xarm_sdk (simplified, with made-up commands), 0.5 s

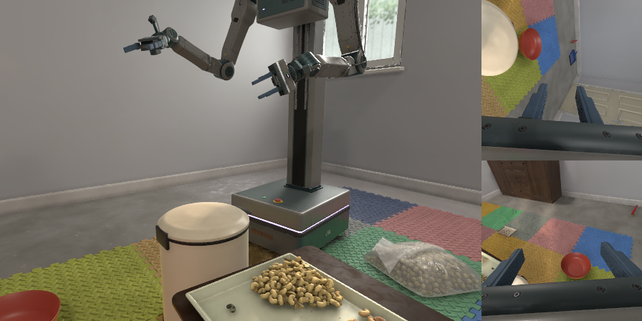R 697 -274 953, 88 31 -37, 33 -94 0, 110. L 516 197 783, 82 -40 -41, 32 -27 91, 40. Camera 1281 846 725, -71 -68 -18, -69 72 0
right.set_servo_cartesian([697.0, -273.7, 953.3, 179.8, -68.0, 19.6])
right.set_gripper_position(850)
left.set_servo_cartesian([516.3, 196.7, 782.9, 114.5, -5.4, 61.5])
left.set_gripper_position(309)

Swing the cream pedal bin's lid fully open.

right.set_servo_cartesian([693.8, -285.5, 955.7, 175.9, -67.5, 22.9])
left.set_servo_cartesian([526.6, 184.6, 779.1, 115.1, 0.0, 64.2])
